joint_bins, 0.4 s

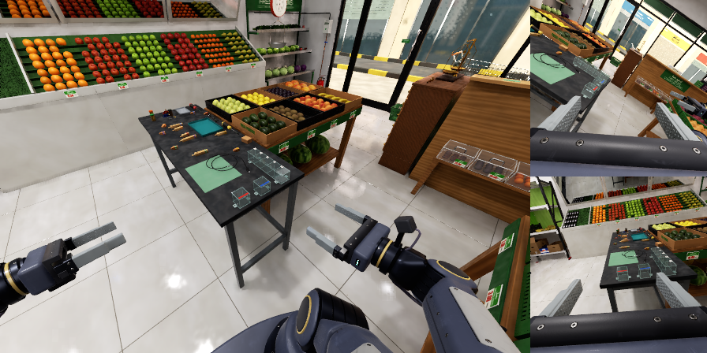R joints 48 -45 -37 143 54 76 63, 217 -316 263, 97 20 -15, 20 -98 -5, 110. L joints 2 2 -14 117 68 74 84, 404 132 292, 32 -94 -14, -83 -35 43, 110. Torso joints 423. Base. Camera 41 -41 647, 67 -37 -64, -49 -87 0

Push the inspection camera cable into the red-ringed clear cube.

128 128 128 128 128 128 128 255 128 128 128 128 128 128 128 255 128 187 125 88
